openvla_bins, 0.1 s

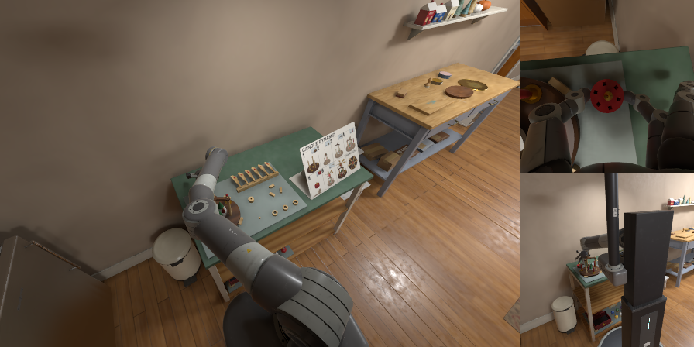R -338 108 1135, -49 67 56, -33 -74 59, 55, tips 0 -40 176, 30 121 161, 0 38 178, -30 124 157. Base. Camera 953, 0 -68 -73

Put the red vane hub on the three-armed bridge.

129 119 117 128 132 132 63 128 129 127 128 125 131 128 127 127 128 128 128 128 128 128
